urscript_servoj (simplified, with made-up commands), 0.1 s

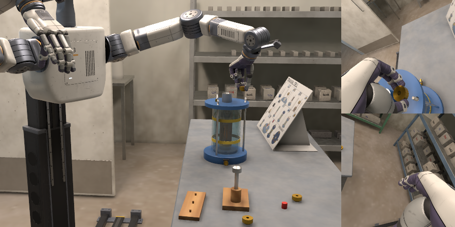R joints 118 76 -84 108 -93 88 -148, 496 -380 450, 0 0 -100, 100 0 0, 96, tips 15 -12 123, 21 106 124, 4 106 125, -13 107 122, -28 104 102. L joints 114 39 -130 59 106 -115 160, 554 454 296, 0 0 -100, 88 -48 0, 22, tips 15 -26 124, 24 -63 125, 7 -64 125, -10 -42 56, -22 -41 51. Torso joints 734. Base. Camera 1386 -1022 577, -61 76 -23, 78 63 0
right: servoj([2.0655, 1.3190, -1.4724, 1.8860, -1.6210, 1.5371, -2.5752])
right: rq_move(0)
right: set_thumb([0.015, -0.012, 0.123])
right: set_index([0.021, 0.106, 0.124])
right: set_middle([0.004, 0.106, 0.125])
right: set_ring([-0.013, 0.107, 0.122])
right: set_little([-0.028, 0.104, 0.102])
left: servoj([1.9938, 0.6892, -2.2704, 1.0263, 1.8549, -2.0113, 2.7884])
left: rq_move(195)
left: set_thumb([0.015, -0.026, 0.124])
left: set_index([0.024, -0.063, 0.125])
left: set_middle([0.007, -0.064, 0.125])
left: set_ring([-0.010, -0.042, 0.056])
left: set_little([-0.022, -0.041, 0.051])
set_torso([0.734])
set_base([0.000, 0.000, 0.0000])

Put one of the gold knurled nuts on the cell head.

left: servoj([1.9729, 0.6795, -2.2688, 1.0045, 1.8512, -1.9993, 2.7786])
left: rq_move(235)
left: set_thumb([0.016, -0.040, 0.120])
left: set_index([0.022, -0.056, 0.123])
left: set_middle([0.006, -0.058, 0.123])
left: set_ring([-0.011, -0.042, 0.056])
left: set_little([-0.021, -0.041, 0.051])
